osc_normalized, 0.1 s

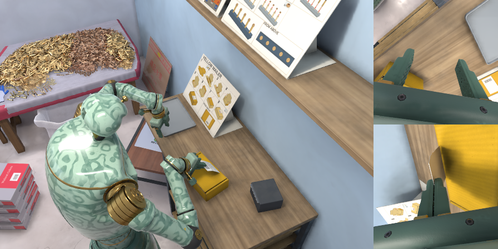R 467 -49 149, 78 11 -61, -61 -8 -79, 0. L 401 235 162, 14 2 -99, 77 62 12, 66. Base. Camera 21 -848 1346, 30 64 -71, 89 -46 -4

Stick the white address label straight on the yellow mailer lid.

[-0.017, -0.002, -0.027, 0.000, 0.000, 0.000, 1.00, 0.000, 0.000, 0.000, 0.000, 0.000, 0.000, -0.19, 0.000, 0.000, 0.000]
